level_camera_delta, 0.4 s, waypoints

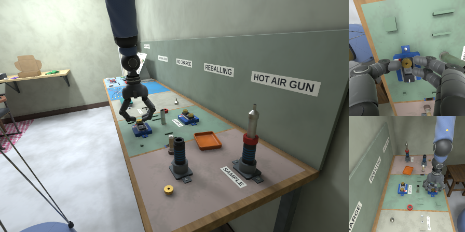R -185 339 762, -1 100 0, 98 1 21, 24, tips 0 -24 159, 15 23 160, -15 23 160. Base. Camera 383, -2 39 92, 100 6 0

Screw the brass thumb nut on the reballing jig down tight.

R500500500500504500490t500505500i500495500m500494500 B500500500
